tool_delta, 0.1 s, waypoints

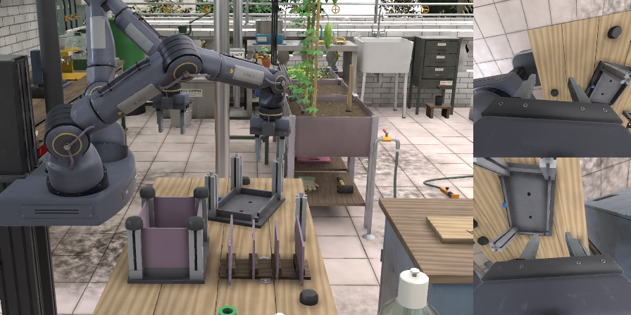R 96 487 1587, 0 100 0, 98 0 -22, 54. L -212 466 1841, 0 100 0, 97 0 -26, 66. Base. Camera 673, 0 29 96, 100 0 0

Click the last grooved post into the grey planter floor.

R478522503499500505500 L500499500500500500500 B500500500
